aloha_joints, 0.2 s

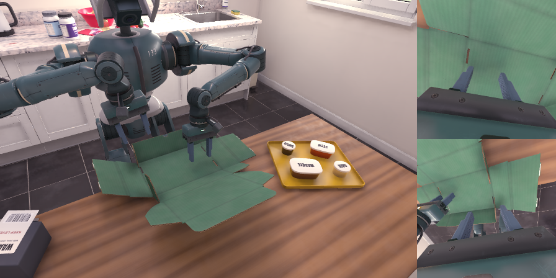R joints 102 39 -80 108 -73 95 -108, 411 -111 1032, 1 15 -99, -1 -99 -15, 59. L joints 98 34 -103 112 -97 74 -102, 441 89 889, 19 -7 -98, -2 -100 7, 58. Torso joints 333. Base. Camera 1015 -241 1473, -67 42 -61, 51 86 3
[1.714, 0.597, -1.789, 1.956, -1.686, 1.289, -1.780, 0.52, 1.776, 0.687, -1.401, 1.879, -1.277, 1.659, -1.888, 0.54, 0.333, 0.000, 0.000, 0.000]

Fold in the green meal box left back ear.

[1.695, 0.796, -1.732, 1.964, -1.542, 1.242, -1.981, 0.37, 1.765, 0.470, -1.472, 1.767, -1.356, 1.670, -1.808, 0.62, 0.334, 0.000, 0.000, 0.000]
